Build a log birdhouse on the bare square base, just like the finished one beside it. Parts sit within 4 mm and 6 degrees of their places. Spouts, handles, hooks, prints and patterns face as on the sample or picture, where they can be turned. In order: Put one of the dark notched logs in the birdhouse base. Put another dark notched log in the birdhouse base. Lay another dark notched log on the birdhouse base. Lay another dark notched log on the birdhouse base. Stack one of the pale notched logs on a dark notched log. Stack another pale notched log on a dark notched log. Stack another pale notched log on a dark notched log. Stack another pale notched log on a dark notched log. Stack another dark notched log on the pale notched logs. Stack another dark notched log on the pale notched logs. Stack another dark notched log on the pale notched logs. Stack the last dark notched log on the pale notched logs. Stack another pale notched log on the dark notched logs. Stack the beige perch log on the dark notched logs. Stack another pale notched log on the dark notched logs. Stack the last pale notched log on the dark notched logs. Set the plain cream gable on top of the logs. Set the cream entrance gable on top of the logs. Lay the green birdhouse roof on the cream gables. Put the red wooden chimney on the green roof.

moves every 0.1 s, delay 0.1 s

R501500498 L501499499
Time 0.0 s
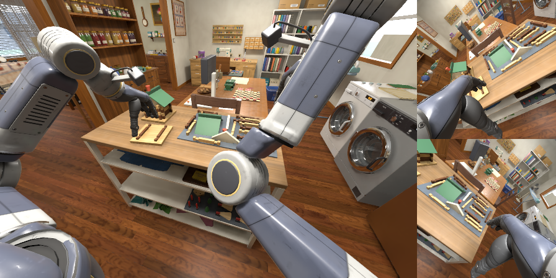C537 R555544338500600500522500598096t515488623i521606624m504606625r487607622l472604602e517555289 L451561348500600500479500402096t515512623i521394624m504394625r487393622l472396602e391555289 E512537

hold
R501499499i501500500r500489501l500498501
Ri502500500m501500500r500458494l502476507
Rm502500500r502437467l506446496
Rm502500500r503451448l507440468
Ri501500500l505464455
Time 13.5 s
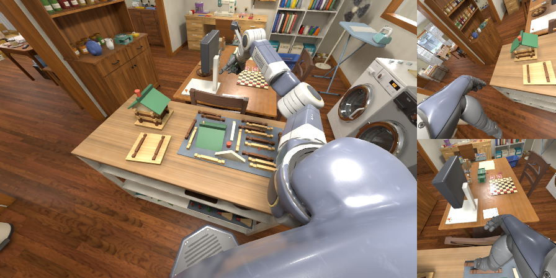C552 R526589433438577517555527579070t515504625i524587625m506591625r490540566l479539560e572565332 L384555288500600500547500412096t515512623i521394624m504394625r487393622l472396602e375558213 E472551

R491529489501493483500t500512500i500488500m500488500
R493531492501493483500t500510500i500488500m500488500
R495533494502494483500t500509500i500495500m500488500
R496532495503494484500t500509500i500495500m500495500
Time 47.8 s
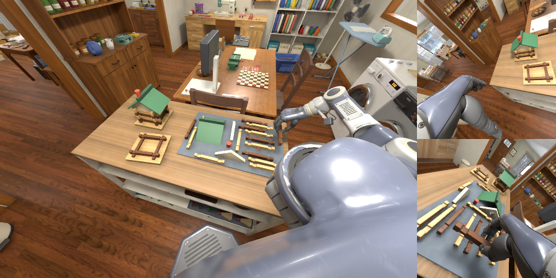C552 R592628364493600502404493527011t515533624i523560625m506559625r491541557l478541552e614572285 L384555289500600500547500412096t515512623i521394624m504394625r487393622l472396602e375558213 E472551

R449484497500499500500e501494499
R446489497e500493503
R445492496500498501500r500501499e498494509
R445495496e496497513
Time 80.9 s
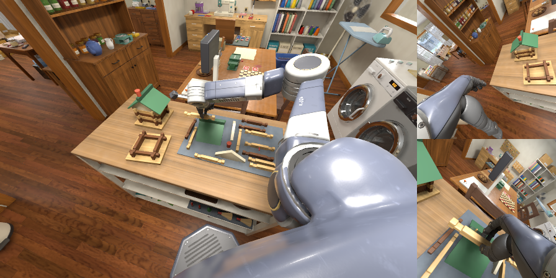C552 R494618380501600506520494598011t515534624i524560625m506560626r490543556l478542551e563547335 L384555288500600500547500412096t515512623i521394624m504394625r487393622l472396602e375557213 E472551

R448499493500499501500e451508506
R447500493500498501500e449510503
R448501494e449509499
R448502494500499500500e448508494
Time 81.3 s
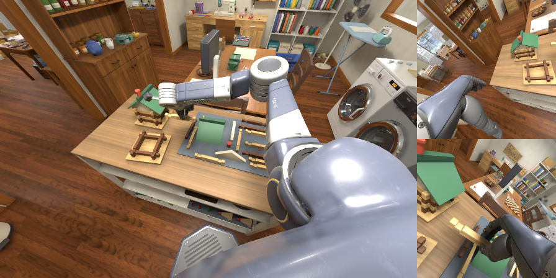C552 R470618378501600506518494598011t515534624i524560625m506560626r490543556l478542551e541550338 L384555288500600500547500412096t515512623i521394624m504394625r487393622l472396602e375557213 E472551

R448504493500499500500
R450508493
R453512494501499501500
R458517495501498501500e455516481
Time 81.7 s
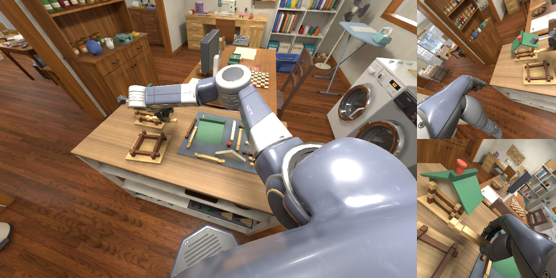C552 R447620375502600505516495598011t515534624i524560625m506560626r490543556l478542551e519555334 L384555288500600500547500412096t515512623i521394624m504394625r487393622l472396602e376557213 E472551

R465523496
R475527497
R487528498
R496523500
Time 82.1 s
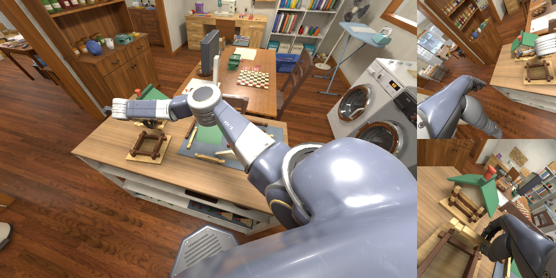C552 R430630374501600505515494599011t515534624i524560625m506560626r490543556l478542551e502564325 L385555288500600500547500412096t515512623i521394624m504394625r487393622l472396602e376557213 E472551

R501516500
R502509500
Rt500516495
hold
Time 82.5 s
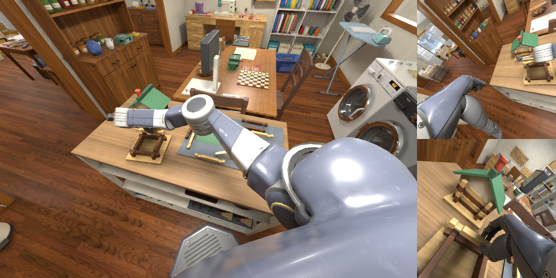C552 R429638374501600506515494599011t515534624i524560625m506560626r490543556l478542551e499569323 L385555288500600500547500412096t515512623i521394624m504394625r487393622l472396602e376557213 E472551

hold
hold
hold
R504499500
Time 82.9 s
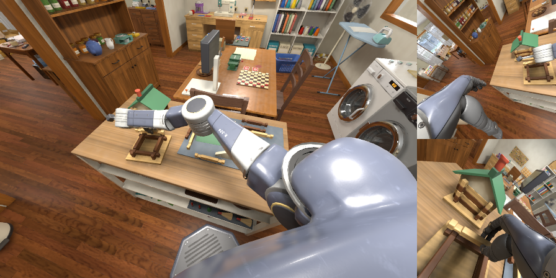C552 R429638374501600506515494599011t514533624i523559625m506560626r490543556l478542551e499569323 L385555288500600500547500412096t515512623i521394624m504394625r487393622l472396602e376557213 E472551

hold
hold
hold
hold
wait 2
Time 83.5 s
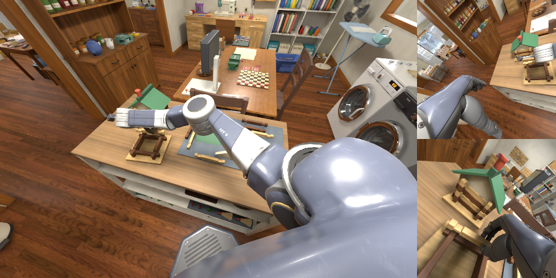C552 R429638374501600506515494599011t514533624i523559625m506560626r490543556l478542551e499569323 L385555288500600500547500412096t515512623i521394624m504394625r487393622l472396602e376557213 E472551

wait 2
R501502498499501500500
R501505497499502500500
R501508498499502501500
R502510499t502516494
R502510499
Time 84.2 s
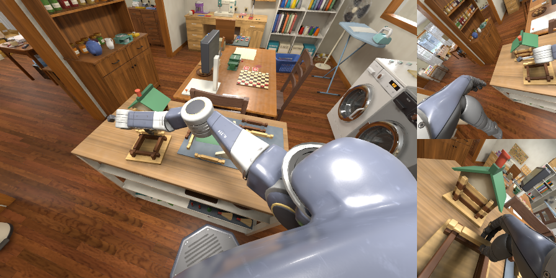C552 R429641374500600505517495598011t514533624i523559625m506560626r490543556l478542551e498570322 L385555288500600500547500412096t515512623i521394624m504394625r487393622l472396602e376557213 E472551

R502507499
R502505499
R502504499
hold
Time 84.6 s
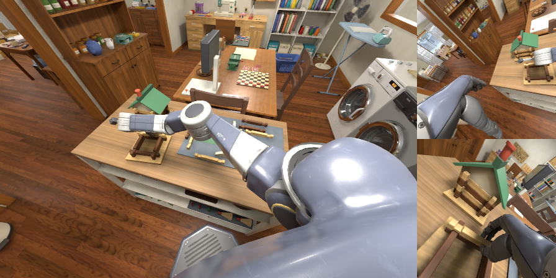C552 R429644373500600504517496598011t514533624i523559625m506560625r490543556l478542551e498572321 L385555288500600500547500412096t515512623i521394624m504394625r487393622l472396602e376557213 E472551

hold
hold
Rt501508498i499496499m500496498
Rt500501500i500499500m500499500
Rt500499500i500501500m500501500
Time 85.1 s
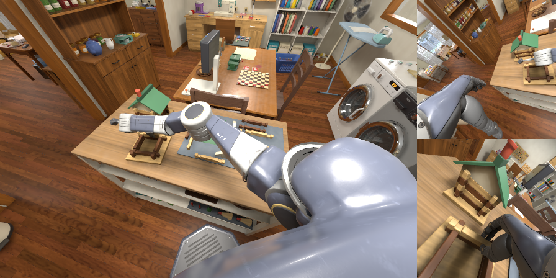C552 R429645373500600504517496598012t514533624i523560625m506560626r490543556l478542551e497573321 L385555288500600500547500412096t515512623i521394624m504394625r487393622l472396602e376557213 E472551

Rt500498500i500503500m500503500
R501500499t500497500i500504500m500504500
Rt500497500i500504500m500504500
Rm500503500r500499502l500499502
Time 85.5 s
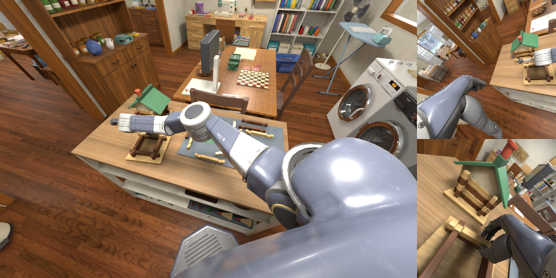C552 R429645373500600504517496598019t514530624i523563626m506564626r490543556l478542551e497573321 L385555288500600500547500412096t515512623i521394624m504394625r487393622l472396602e376557213 E472551

Rt501499500i500502500r500498506l500499503
Rr500499504l501497504
Rr500497504l501499505
R502496500r500498504
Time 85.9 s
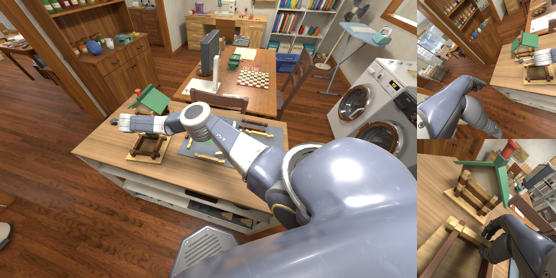C552 R429645373500600504517496598022t514528624i523566626m506566626r490541560l478540554e497573321 L385555288500600500547500412096t515512623i521394624m504394625r487393622l472396602e376557213 E472551

R502490499l500500503
R506483497r500500502e506488508
R514477494r500500502l500500501e516482516
R527478490500501500500e528481522
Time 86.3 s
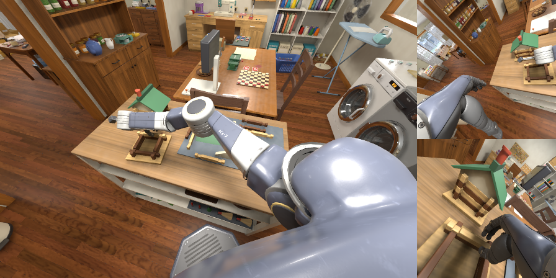C552 R430641373500600504517496598022t514528624i523566626m506566626r490539564l478539559e499570323 L385555288500600500547500412096t515512623i521394624m504394625r487393622l472396602e376557213 E472551

R540485484500502500500r500501501e537483524
R548492480500502500500r500501501l501500501e541486522
R550497479500502499500
R550499478500502499500
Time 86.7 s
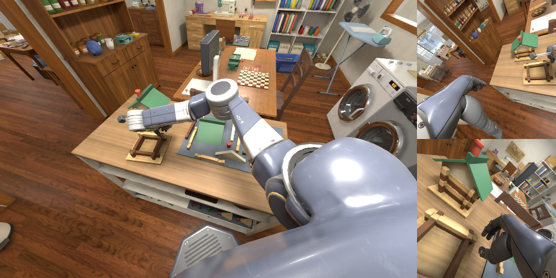C552 R447635365500600505520495598022t515528624i523566626m506566626r490540566l479539560e515563333 L385556288500600500547500412096t515512623i521394624m504394625r487393622l472396602e376558213 E472551

R549500478500502500500e538495511
R549500479500503500500e537494509
R550500479e537494505
R550499479500502499500e535493503
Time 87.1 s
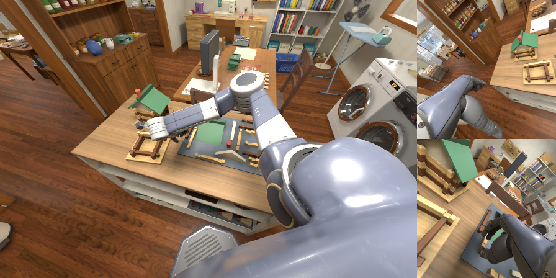C552 R466635357501600506523494597023t515528624i523566626m506566626r490540566l479539560e533559338 L384555288500600500547500412096t515512623i521394624m504394625r487393622l472396602e376558213 E472551

R550500478500503499500e534495501
R550501479500503500500e536496499
R550503479500502499500e535498497
R547506480500502499500e532499496
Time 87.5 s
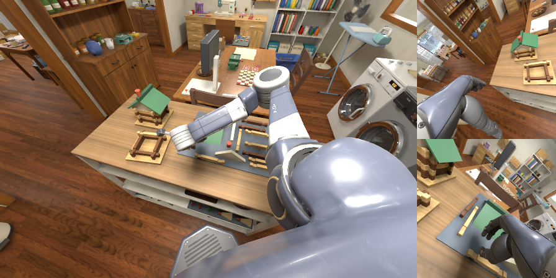C552 R487635348501600506526493596023t515528624i523566626m506566626r490540566l479539560e549556338 L384555288500600500547500412096t515512623i521394624m504394625r487393622l472396602e375558213 E472551

R544511481500502500500e529500495
R536516484
R524521489500501499500
R513520494
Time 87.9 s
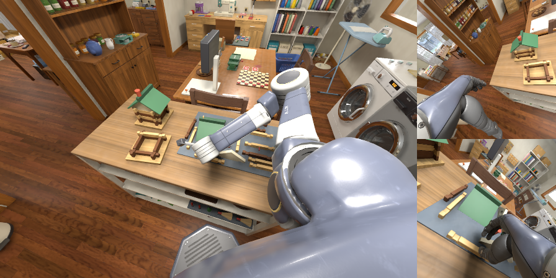C552 R507641339502600507528493596023t515528624i523566626m506566626r490540566l479539560e562557336 L384555288500600500547500412096t515512623i521394624m504394625r487393622l472396602e375557213 E472551

R505515498
R501508499
R500503499
hold
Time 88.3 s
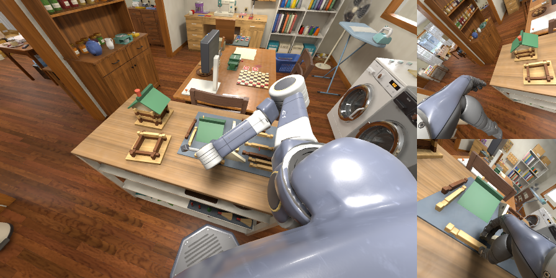C552 R509646338502600507529493596023t515528624i523566626m506566626r490540566l479539560e563561336 L384555288500600500547500412096t515512623i521394624m504394625r487393622l472396602e375557213 E472551

hold
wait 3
R500500500
hold
R500500499
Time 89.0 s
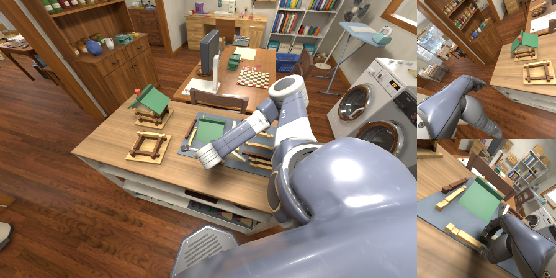C552 R509646338502600507529493596023t515528624i523566626m506566626r490540566l479539560e563561336 L384555288500600500547500412096t515512623i521394624m504394625r487393622l472396602e375557213 E472551

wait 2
R501502499
R500506499500500501500
R500509499
R501510499e497504501
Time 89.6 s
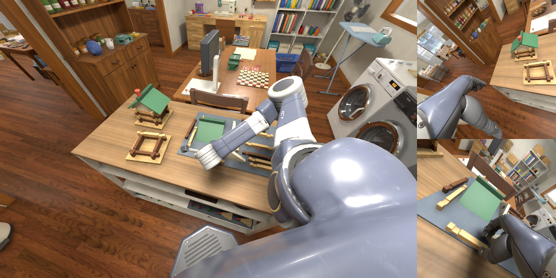C552 R509647338502600507529493596023t515528624i523566626m506566626r490540566l479539560e563563336 L384555288500600500547500412096t515512623i521394624m504394625r487393622l472396602e375557213 E472551

R501510499
R500509500
R500506500
R501503499
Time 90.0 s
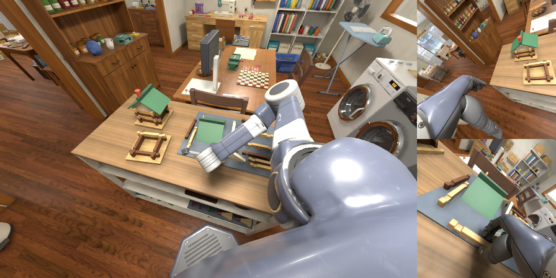C552 R509652338502600507529493596023t515528624i523566626m506566626r490540566l479539560e561565336 L384555288500600500547500412096t515512623i521394624m504394625r487393622l472396602e375557213 E472551

R501501499
hold
hold
Rt500504500i500495500m500495500
Rt500505500i500494500m500494500
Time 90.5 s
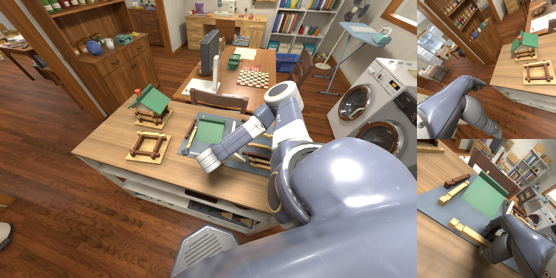C552 R509653338502600507529493596023t515528624i523566626m506566626r490540566l479539560e561566336 L384555288500600500547500412096t515512623i521394624m504394625r487393622l472396602e375557213 E472551

Rt500505500i500494500m500494500
R501500499t500505500i500494500m500494500
Rt501503499i500498499m500498499
Rt501509497i499496498m500496497r500500498l500500498
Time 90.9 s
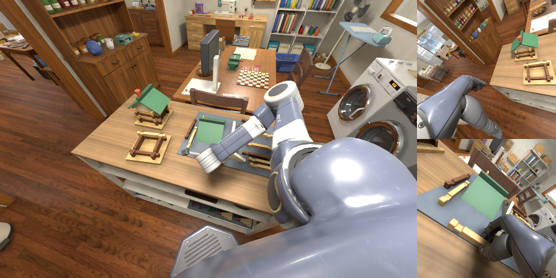C552 R509653338502600507529493596013t515532625i524560626m506560626r490540566l479539560e561566336 L384555288500600500547500412096t515512623i521394624m504394625r487393622l472396602e375557213 E472551

Rt502515495i499493497m500494496r500500497
Rt502516494m500493496r500500497l500500497
R501498500t501516495i499492497m499492497r500500497
R501493500m499492497r500500497l501500497
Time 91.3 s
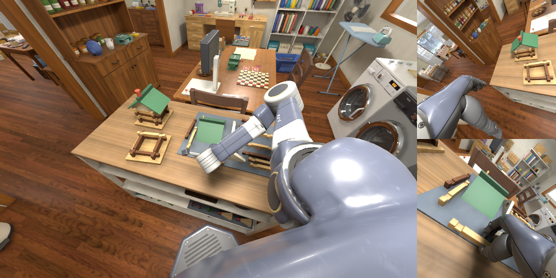C552 R509654338502600507529493596011t515533624i524560625m507560625r490540564l479539558e561566336 L384555288500600500547500412096t515512623i521394624m504394625r487393622l472396602e375557213 E472551

R500486499r500500497
R497475499t502516495r500500497l501501498e502484501
R493467500r500500497l500500498e499479502
R482468501500499500500
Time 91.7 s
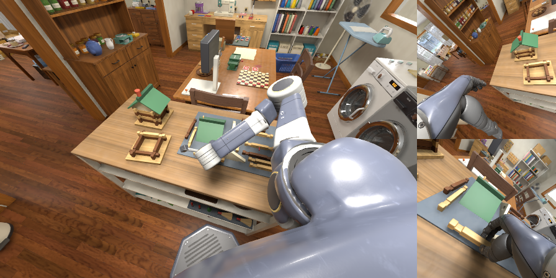C552 R508645338502600507529493596011t515533624i524559625m506559625r490540560l479540554e562562336 L384555288500600500547500412096t515512623i521394624m504394625r487393622l472396602e375557213 E472551

R470473502500498500500r500501498l500500498
R458479503500498500500e467494506
R451485504500497500500e459496505
R447491504500497500500r499501499l500501499e457502503
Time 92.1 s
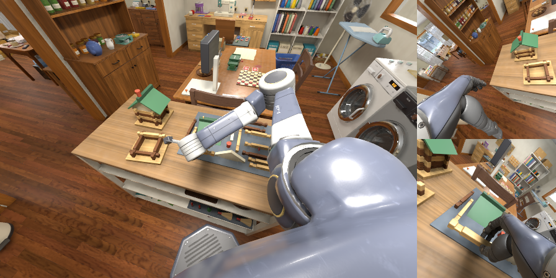C552 R492635340501600507526493596011t515533624i524559625m506559625r491541557l479540552e553558338 L384556289500600500547500412096t515512623i521394624m504394625r487393622l472396602e375558213 E472551

R446495504500497500500e456505500
R447498504500497500500e456506497
R447500504500497501500r500502499l500501499e457506494
R447500504500497501500e457507490
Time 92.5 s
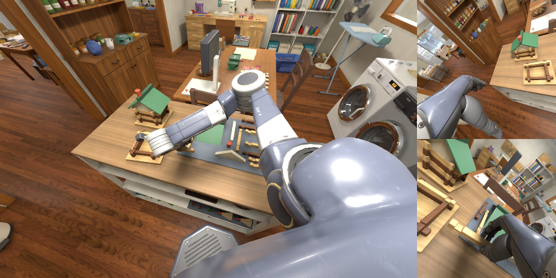C552 R469633342502600506522494597011t515533624i524559625m506559625r490541557l478541551e534559338 L384555288500600500547500412096t515512623i521394624m504394625r487393622l472396602e376557213 E472551

R447499504500497501500e458506488
R447499504500497501500e458504485
R447500504500497501500e459507482
R450500504500497501500e459508479
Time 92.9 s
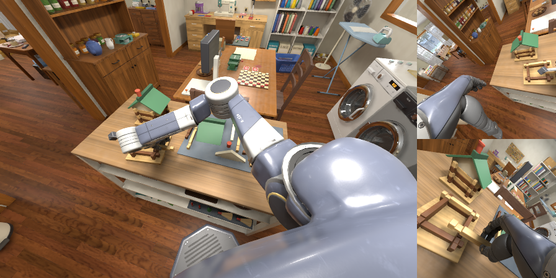C552 R447633344501600505518494598011t515533624i524559625m506559625r490543556l478542551e515561333 L384555288500600500547500412096t515512623i521394624m504394625r487393622l472396602e376557213 E472551

R456501504e462506477
R467505503501499501500e472509480
R479510502e479512484
R490511502e488510490
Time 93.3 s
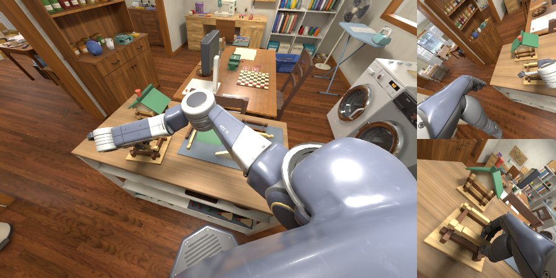C552 R426635346501600505515495599011t515533624i524559625m506559625r490543556l478542551e499564324 L385555288500600500547500412096t515512623i521394624m504394625r487393622l472396602e376557213 E472551

R498509501e495506495
R502506500
hold
hold
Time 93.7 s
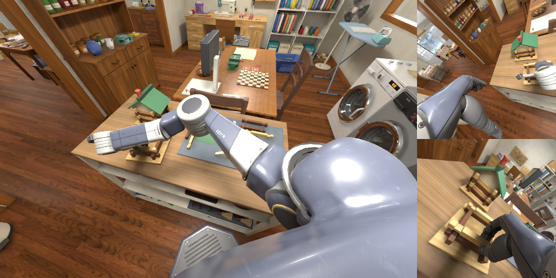C552 R424639346501600506515494599011t515533624i524559625m506559625r490543556l478542551e496567321 L385555288500600500547500412096t515512623i521394624m504394625r487393622l472396602e376557213 E472551

hold
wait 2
R503498500
hold
hold
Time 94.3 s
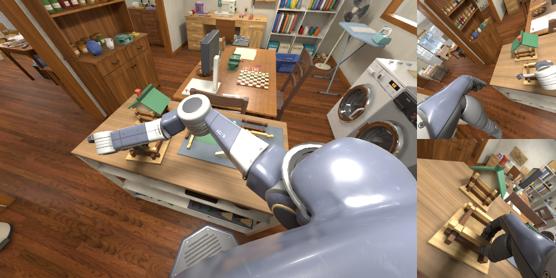C552 R425638346501600506515494599011t515533624i524559625m506559625r490543556l478542551e496567321 L385555288500600500547500412096t515512623i521394624m504394625r487393622l472396602e376557213 E472551

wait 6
R502503500499500501500
R502506500498499501500
R502508500499499501500
R502510500
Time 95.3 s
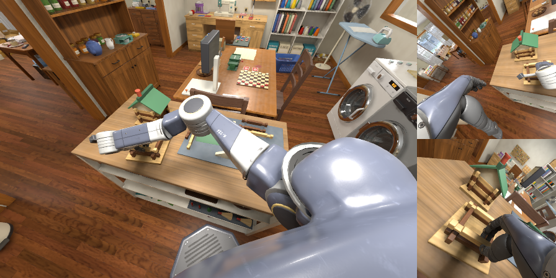C552 R425640346500600504515496599011t515533624i524559625m506559625r490543556l478542551e497568322 L385555288500600500547500412096t515512623i521394624m504394625r487393622l472396602e376557213 E472551

R502510500500500501500
R502508499
R502505499
R501503499
